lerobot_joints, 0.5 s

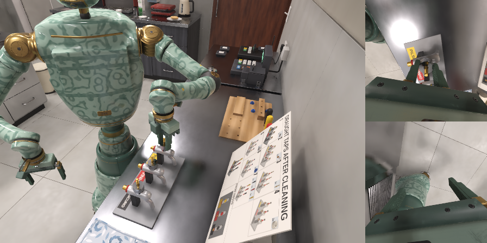R joints 18 47 -45 116 77 -109 84, 327 -250 822, 0 0 -100, 0 -100 0, 110. L joints 62 45 -56 112 123 -136 -132, 432 224 1023, -1 0 -100, 87 49 -1, 32. Torso joints 391. Base. Camera 987 142 1561, -76 20 -61, 24 97 2
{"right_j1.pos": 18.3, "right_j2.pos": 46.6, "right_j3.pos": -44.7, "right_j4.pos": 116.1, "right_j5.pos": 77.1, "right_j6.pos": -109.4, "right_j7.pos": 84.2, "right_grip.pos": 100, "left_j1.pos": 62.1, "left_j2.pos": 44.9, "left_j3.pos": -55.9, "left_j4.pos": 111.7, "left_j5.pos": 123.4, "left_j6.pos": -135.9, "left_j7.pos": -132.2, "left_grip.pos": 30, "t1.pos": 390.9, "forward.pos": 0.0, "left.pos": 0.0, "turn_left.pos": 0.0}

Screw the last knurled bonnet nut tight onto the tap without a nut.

{"right_j1.pos": 18.2, "right_j2.pos": 46.5, "right_j3.pos": -44.7, "right_j4.pos": 115.9, "right_j5.pos": 77.0, "right_j6.pos": -109.3, "right_j7.pos": 84.0, "right_grip.pos": 100, "left_j1.pos": 57.0, "left_j2.pos": 42.0, "left_j3.pos": -48.9, "left_j4.pos": 111.3, "left_j5.pos": 126.7, "left_j6.pos": -144.9, "left_j7.pos": -165.2, "left_grip.pos": 20, "t1.pos": 391.8, "forward.pos": 0.0, "left.pos": 0.0, "turn_left.pos": 0.0}
